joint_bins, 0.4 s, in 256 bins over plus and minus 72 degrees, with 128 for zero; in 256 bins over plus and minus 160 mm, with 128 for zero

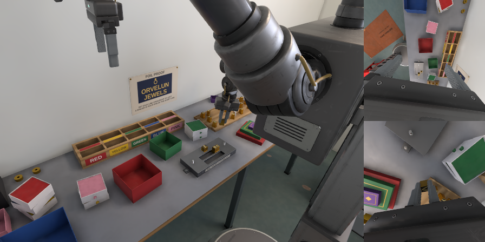R joints 77 26 -106 110 -71 -21 38, 435 -166 88, 5 4 -100, 72 69 6, 17. L joints 158 40 -144 104 -79 45 -151, 447 401 527, 0 0 -100, 96 -27 0, 110. Torso joints 844. Base. Camera -70 665 703, 57 -60 -55, -70 -71 4

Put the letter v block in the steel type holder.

134 91 114 128 129 126 219 0 128 128 128 128 128 128 128 255 127 128 128 128
